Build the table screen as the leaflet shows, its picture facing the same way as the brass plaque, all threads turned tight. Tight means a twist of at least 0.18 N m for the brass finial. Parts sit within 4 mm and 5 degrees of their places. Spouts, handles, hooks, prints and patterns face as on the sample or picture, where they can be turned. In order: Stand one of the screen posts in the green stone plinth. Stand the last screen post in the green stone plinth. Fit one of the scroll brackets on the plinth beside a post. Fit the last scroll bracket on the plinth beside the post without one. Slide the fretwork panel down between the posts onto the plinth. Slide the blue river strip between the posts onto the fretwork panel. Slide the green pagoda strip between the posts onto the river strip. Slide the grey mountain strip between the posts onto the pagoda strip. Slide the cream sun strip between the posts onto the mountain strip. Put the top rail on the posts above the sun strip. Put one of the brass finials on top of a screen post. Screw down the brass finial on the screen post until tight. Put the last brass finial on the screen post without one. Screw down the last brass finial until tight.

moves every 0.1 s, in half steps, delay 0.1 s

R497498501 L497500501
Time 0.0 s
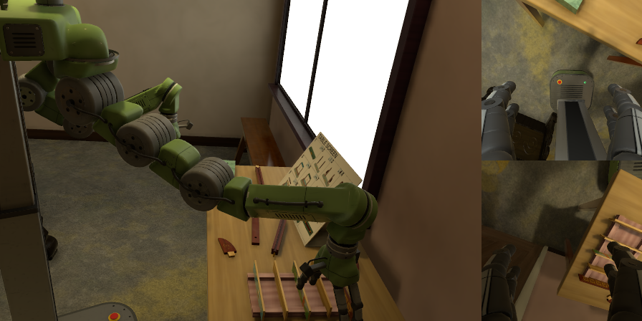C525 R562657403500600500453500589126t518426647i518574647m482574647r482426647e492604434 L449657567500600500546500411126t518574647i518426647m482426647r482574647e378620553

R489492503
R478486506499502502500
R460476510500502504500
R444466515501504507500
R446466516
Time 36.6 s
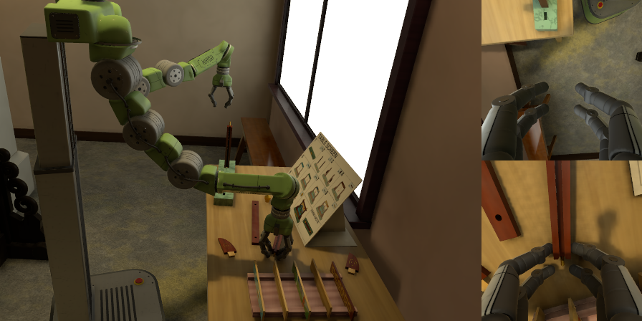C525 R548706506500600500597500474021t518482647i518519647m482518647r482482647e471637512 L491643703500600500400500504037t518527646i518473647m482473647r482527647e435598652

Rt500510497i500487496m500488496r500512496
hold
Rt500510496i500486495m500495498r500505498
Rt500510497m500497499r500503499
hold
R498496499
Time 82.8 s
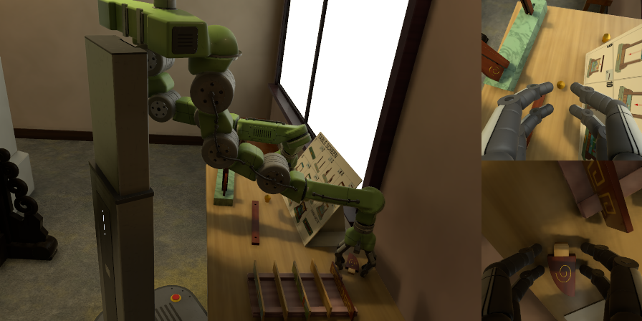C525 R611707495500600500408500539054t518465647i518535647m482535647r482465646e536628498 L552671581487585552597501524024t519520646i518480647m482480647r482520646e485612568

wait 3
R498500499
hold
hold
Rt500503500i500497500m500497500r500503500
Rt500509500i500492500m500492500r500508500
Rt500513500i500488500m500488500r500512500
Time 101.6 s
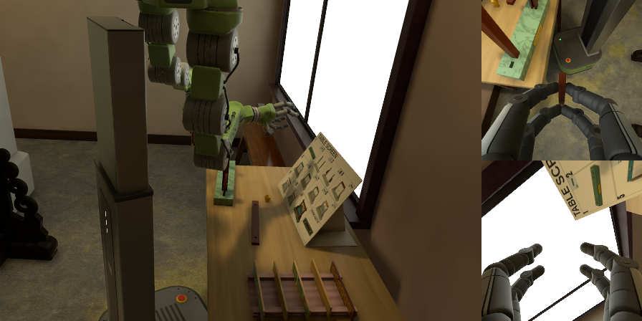C525 R564623611589512544466582547053t518465646i518534646m482535647r482465646e493621508 L464670678509584446401500484004t518510646i518490647m482495645r482505645e447595638

B519490441
B516491452
B511494468
B504498486
hold
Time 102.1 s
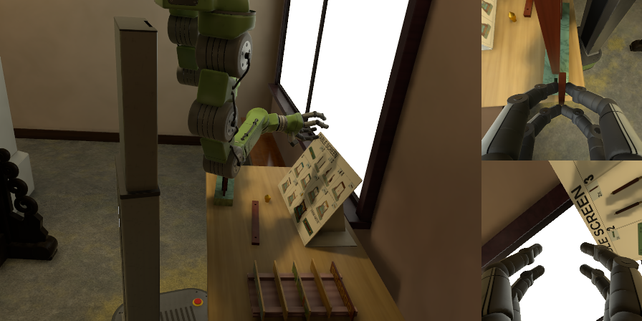C525 R588623589595513529473581552053t518465646i518534646m482535647r482465646e498621500 L501670672499584445400499501004t518510646i518490647m482495645r482505645e477595636

hold
hold
hold
hold
hold
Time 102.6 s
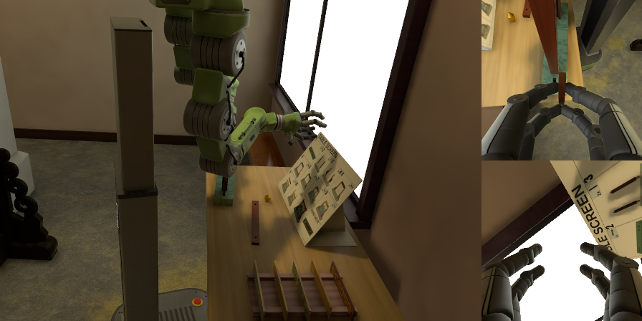C525 R586623590595513529474581552053t518465646i518534646m482535647r482465646e498621500 L499670673499584445400500501004t518510646i518490647m482495645r482505645e478595636

hold
hold
hold
L499500497
L507510488
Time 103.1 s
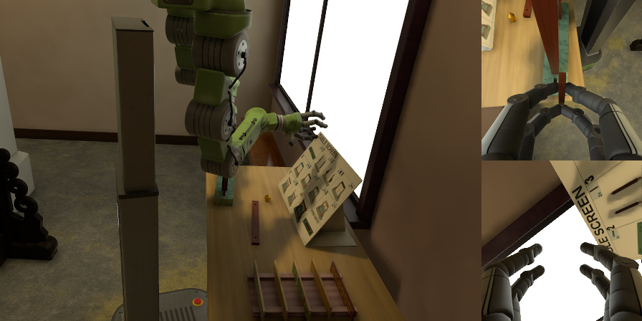C525 R586623590595513529474581552053t518465646i518534646m482535647r482465646e498621500 L499670673499584445400500501004t518510646i518490647m482495645r482505645e478595636

L515520476503500499500
L519530465504500497500
L519534460504500497500
L511532463
L502526471
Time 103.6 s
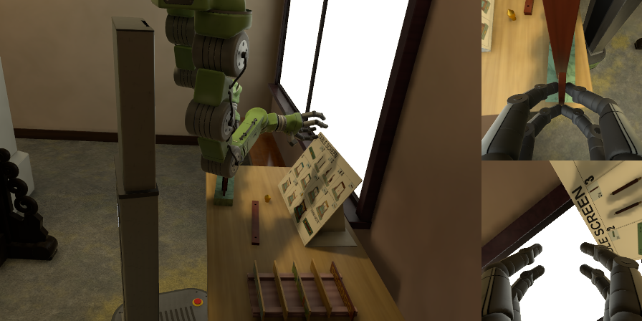C525 R587623589595513528474581552053t518465646i518534646m482535647r482465646e498621500 L504678666500585447400501501004t518510646i518490647m482495645r482505645e478601630

L498514483
L498504492
hold
hold
hold
hold
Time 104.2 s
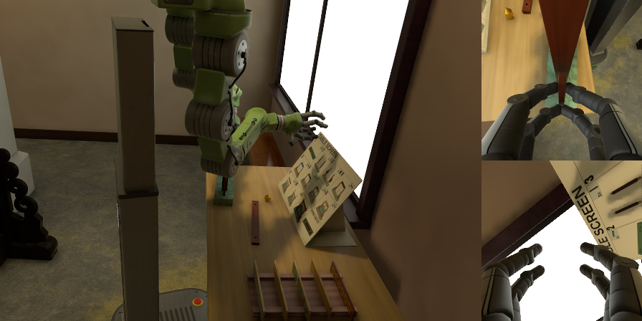C525 R586623590595513528474581552053t518465646i518534646m482535647r482465646e498621500 L504680663500585447400501501004t518510646i518490647m482495645r482505645e478604627

hold
L499498497
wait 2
L500502491503500499500
L501506485
L500510487502502501500
L498510495
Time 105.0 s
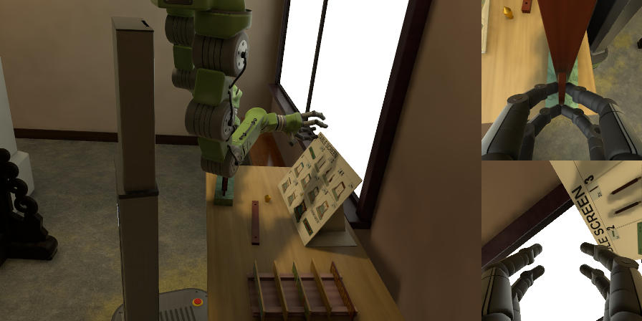C525 R586623590595513528474581552053t518465646i518534646m482535647r482465646e498621500 L504682662500585448400501501004t518510646i518490647m482495645r482505645e477605625

L499510497
L498510499
Lt500482491i499527486m500523487r500478488
Lt500479489i499531482m500527483r500474484
Lt500476486i499535477m500531479r500470480
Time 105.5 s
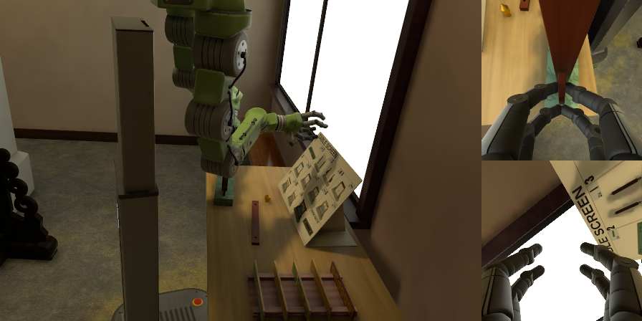C525 R586623589595513528474581552053t518465646i518534646m482535647r482465646e498621500 L504684662500585448400501502003t519509646i518490646m482495645r482505645e478606626

Lt500473484i499539473m500535475r500466476
L497504496t500469479i499544466m500540468r500461469
L497510496t500468478i499545464m500541466r500460467
L496518495
L496524495
L495526497
L493530496
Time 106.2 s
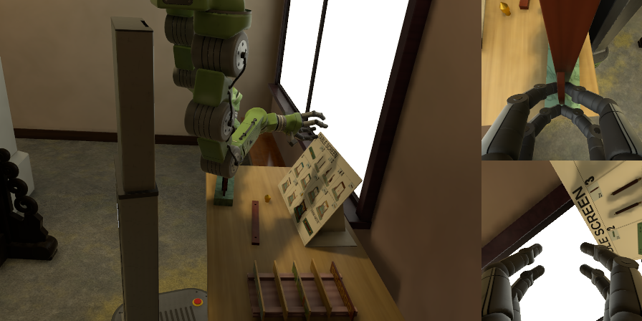C525 R586623589595513529474581552053t518465646i518534646m482535647r482465646e498621500 L504685662500585448400501502002t519508645i518490646m482495645r482504644e478606627

L494528494
L494524494
hold
hold
hold
L497506496
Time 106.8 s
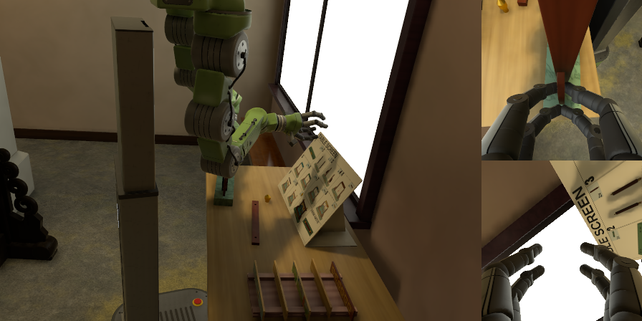C525 R586623589595513529474581552053t518465646i518534646m482535647r482465646e498621500 L504688662500585447400501502002t519508645i518490646m482495645r482504644e479606628

L501500498t499476486i500537476m500533477r500468478
Lt500491496i500514494m500513494r500488494
Lt501500500i500500501m500499500r500500501
Lt500500499i500499500r500501500
Lt500501499i500498499m500499499r500501499
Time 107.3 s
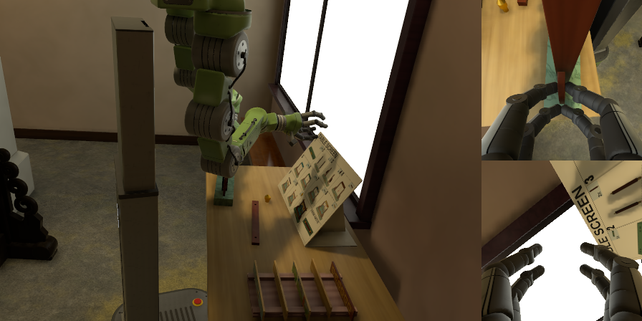C525 R586623590595513529474581552053t518465646i518534646m482535647r482465646e498621500 L504688662500585448400501502006t520510646i518489647m482493646r482506646e479607627

Lt500501499i500498499m500499499r500502499
Lt500505500i500495500m500494500r500507500
Lt499507501m500492501r500508501
Lm500492501r500507501
Lt499502501i500499500r500505501
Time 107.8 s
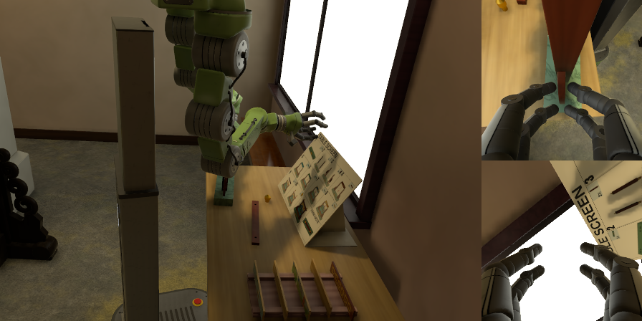C525 R586623590595513528474581552053t518465646i518534646m482535647r482465646e498621500 L504688662499585448400501502017t519516646i518484647m482487646r482513645e478607627

L499496497t500502501i500497500m500495500r500506501
L499488502
L500480509t500502500m500497500
L498466520
L498456524
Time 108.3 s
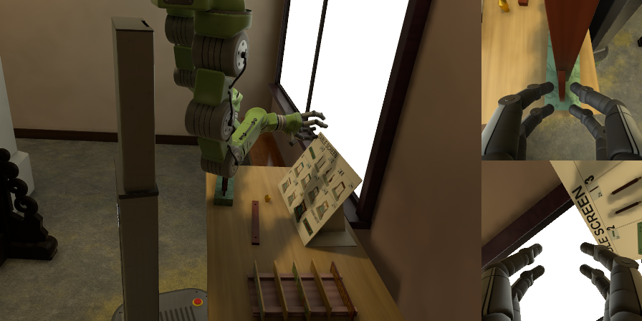C525 R586623590595513528474581552053t518465646i518534646m482535647r482465646e498621500 L504686663499586448400501502023t519519647i518481647m482481646r482519646e479606627

L498460520
L499472511
L500486504
L500494500
hold
